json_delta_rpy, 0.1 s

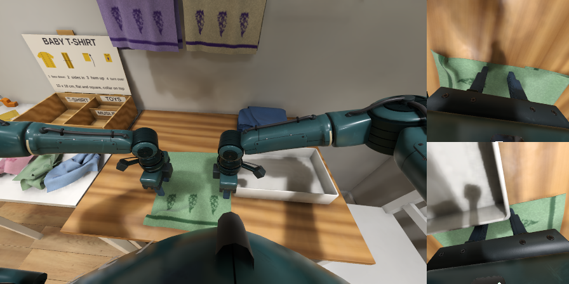R 391 -13 794, 0 0 -100, -100 0 0, 43. L 382 202 794, 0 0 -100, 100 0 0, 43. Base. Head 5 45. Camera 110 7 1293, 70 6 -71, 9 -100 0

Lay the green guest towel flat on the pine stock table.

{"right": {"grip": 0.32}, "left": {"grip": 0.33}}
